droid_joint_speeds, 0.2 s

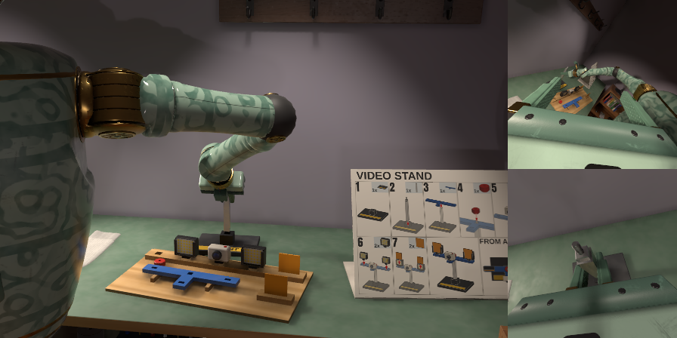R joints 72 72 -99 96 33 -44 -84, 542 -485 141, 70 -22 -68, -29 -96 1, 15. L joints 53 49 -31 119 -72 60 -32, 407 82 486, 3 -99 -10, -92 -7 39, 110. Torso joints 400. Camera -889 -308 626, 95 -17 -27, -17 -99 1

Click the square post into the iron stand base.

[-0.05, -0.05, 0.00, -0.07, -0.07, 0.04, 0.04, 1.00, 0.00, 0.00, 0.00, 0.00, 0.00, 0.00, 0.00, 0.00, 0.000]
